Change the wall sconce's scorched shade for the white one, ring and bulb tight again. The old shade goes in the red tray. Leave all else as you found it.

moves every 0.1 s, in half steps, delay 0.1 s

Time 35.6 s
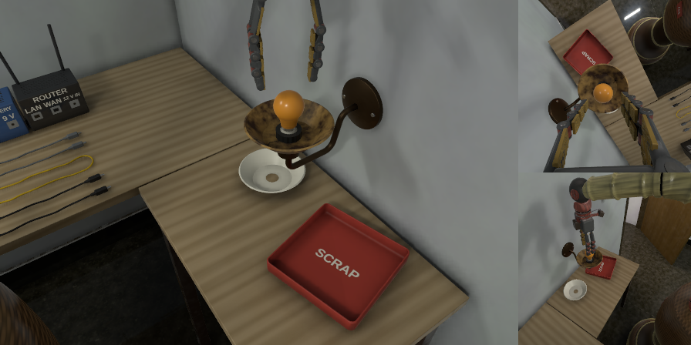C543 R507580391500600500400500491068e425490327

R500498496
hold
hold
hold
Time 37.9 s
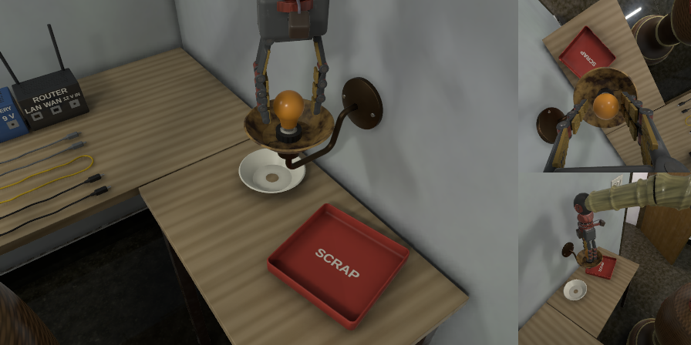C543 R509594389500600500400500491068e428494328

R499496497500500500500
hold
hold
hold
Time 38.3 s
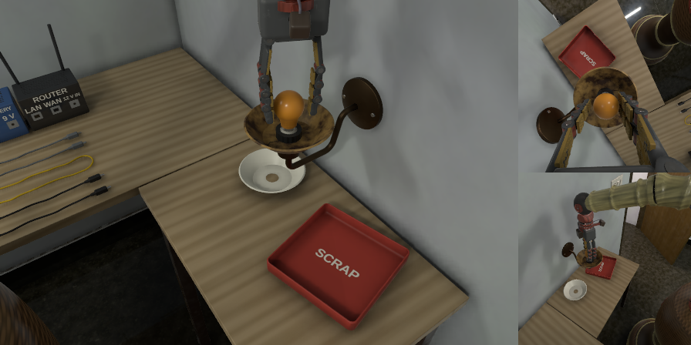C543 R509594389500600500400500491053e428494328

hold
hold
hold
hold
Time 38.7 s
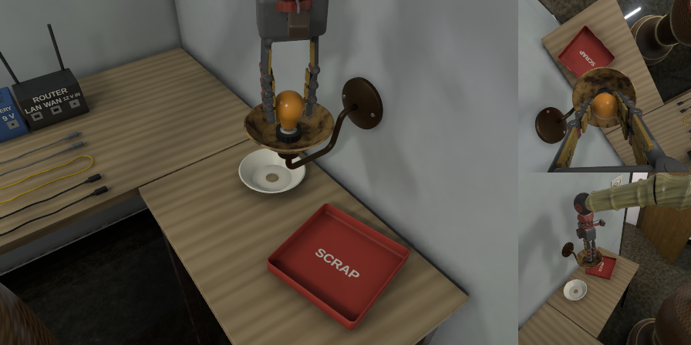C543 R508594389500600500400500490046e428494328

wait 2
R501496498501472498500
R501496498501442498500
R498494499501430498500
R498494499503430499500
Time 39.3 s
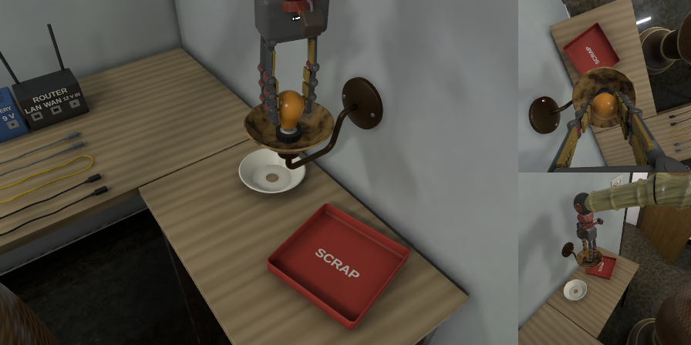C543 R508594389500600500406500465046e428494328

R498492499503430499500
R496492498503434499500
R496492498501458498500
R496494498
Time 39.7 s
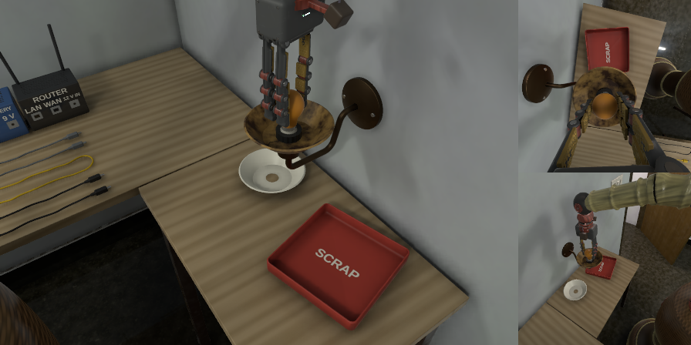C543 R508593389500600500434500425046e428493328

hold
hold
R496476498
R494452499
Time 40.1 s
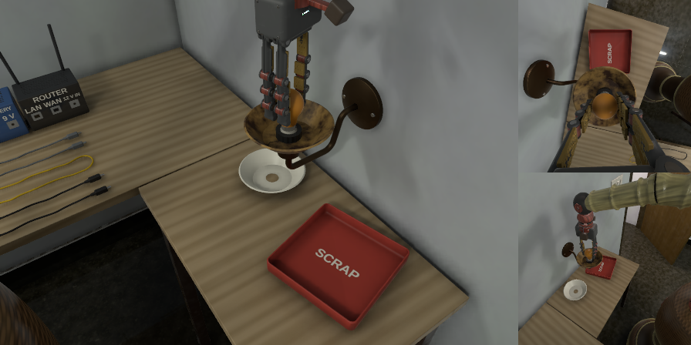C543 R508593389500600500436500423046e428493328

R475438502502506501500
R452440506502516501500
R426456510500524500500
R408480513499528502500
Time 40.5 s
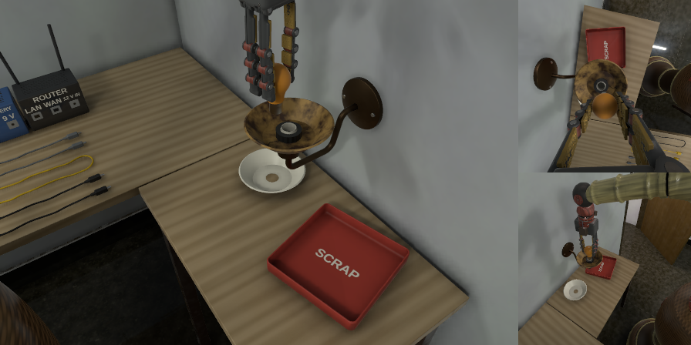C543 R501581391501600501430501429046e422487325

R410516507499532502500
R423546497499534502500
R440572487499530502500
R456584481499526502500
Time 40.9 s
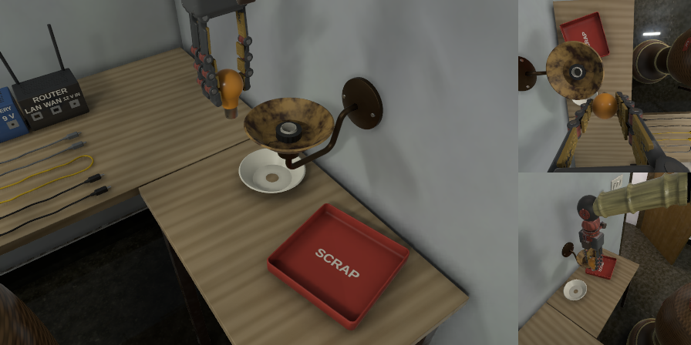C543 R483587392501600500415501448046e412484322

R466590479499524502500
R470590478502522501500
R468590478502522501500
R466590477500522500500
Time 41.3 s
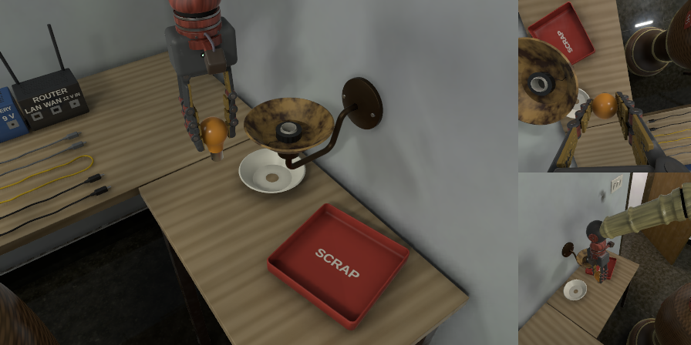C543 R476608388500600500407500464046e411487322

R468590478500522500500
R470590478501522498500
R472590479501524498500
R475586483500524500500
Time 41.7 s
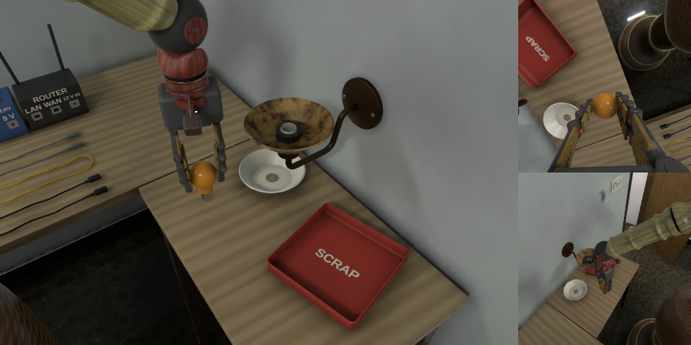C543 R469628384500600500402500480046e412493324

R483576488500526500500
R492564492500528500500
R498544495501524498500
R497526497501516498500
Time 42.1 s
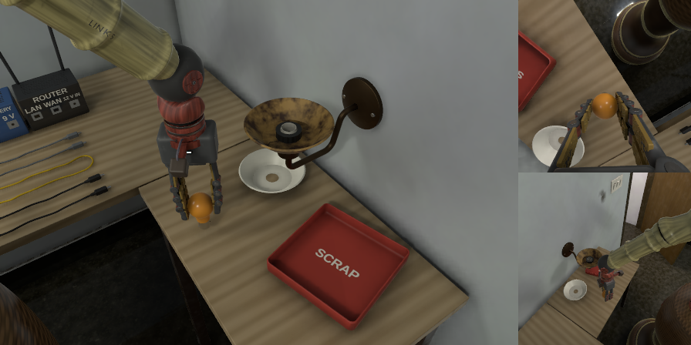C543 R466646382500600500400500502046e416501329

R497510497
hold
hold
hold
hold
